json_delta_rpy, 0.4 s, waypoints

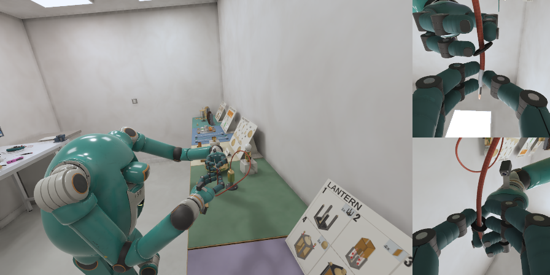R 488 -67 252, 54 84 4, -84 54 -2, 9, tips 0 -14 146, 12 12 146, -12 12 146. L 492 -50 300, -9 -99 14, 99 -7 13, 1, tips 0 9 147, 12 -9 148, -12 -9 147. Base. Camera 453 -738 643, 1 95 -30, 99 -5 -10

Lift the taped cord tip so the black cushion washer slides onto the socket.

{"right": {"position": {"x": -1.1, "y": -1.9, "z": 0.0}, "grip": 0.15, "thumb": {"thumb_x": 0.0, "thumb_y": -5.9, "thumb_z": 0.0}, "index": {"index_x": 0.0, "index_y": 7.2, "index_z": -0.2}, "middle": {"middle_x": 0.0, "middle_y": 7.7, "middle_z": 0.0}}, "left": {"position": {"x": 0.0, "y": -0.1, "z": 0.1}, "grip": 0.00, "thumb": {"thumb_x": 0.0, "thumb_y": -8.4, "thumb_z": -3.3}, "index": {"index_x": 0.0, "index_y": 7.5, "index_z": -2.6}, "middle": {"middle_x": 0.0, "middle_y": 4.6, "middle_z": -1.8}}}
